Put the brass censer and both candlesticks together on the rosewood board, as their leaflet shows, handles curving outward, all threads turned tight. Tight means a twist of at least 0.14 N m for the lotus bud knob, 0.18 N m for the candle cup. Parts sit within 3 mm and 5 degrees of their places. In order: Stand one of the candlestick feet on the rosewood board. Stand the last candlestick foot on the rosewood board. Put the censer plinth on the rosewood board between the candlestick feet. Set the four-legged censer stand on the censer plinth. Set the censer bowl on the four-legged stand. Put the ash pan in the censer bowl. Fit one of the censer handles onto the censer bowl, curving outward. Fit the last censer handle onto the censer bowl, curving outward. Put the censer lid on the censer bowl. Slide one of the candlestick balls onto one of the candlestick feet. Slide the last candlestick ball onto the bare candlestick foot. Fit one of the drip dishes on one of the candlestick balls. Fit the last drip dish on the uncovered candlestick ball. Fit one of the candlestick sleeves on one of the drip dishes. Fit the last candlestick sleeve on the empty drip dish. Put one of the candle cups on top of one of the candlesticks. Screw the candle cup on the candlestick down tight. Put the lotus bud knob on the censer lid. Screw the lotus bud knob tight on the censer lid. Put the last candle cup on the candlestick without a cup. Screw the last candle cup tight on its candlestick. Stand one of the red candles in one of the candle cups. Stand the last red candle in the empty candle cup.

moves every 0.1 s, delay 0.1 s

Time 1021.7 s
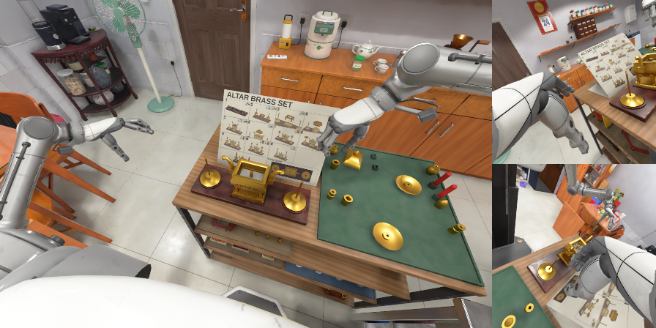C550 R569599346499600498400499495038t514524635i526577636m507578636r489543571e638530278 L410617370544589512445538426104t509510633i525388635m506387635r489387631e373610264

R532499512501519499500
R530499514501519499500
R529499516501518500500
R528500518500518500500
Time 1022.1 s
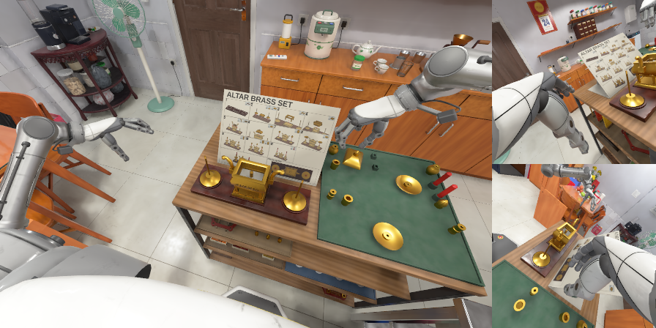C550 R582599352499600499403500523038t514524635i526577636m507578636r489543571e642528272 L410617370544589512445538426104t509510633i525388635m506387635r489387631e372610264

R527500520500519499500
R525500522501519499500e498495502
R524499522501518499500
R524499523501518500500
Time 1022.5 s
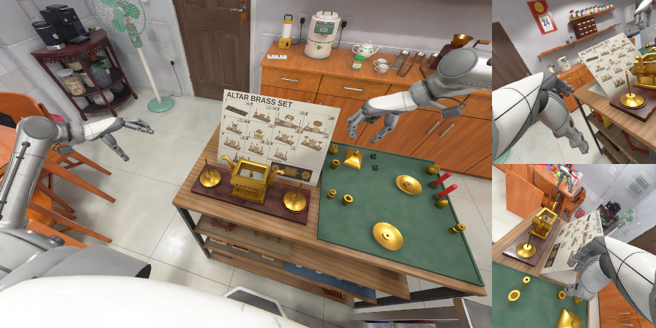C550 R594599361499600498413500548038t514524635i526577636m507578636r489543571e642527270 L409617370544589512445537426104t509510633i525388635m506387635r489387631e372610264

R525500523501519500500
R525500523501519499500
R524500524501518499500e493497509
R523501524501518499500e491496512
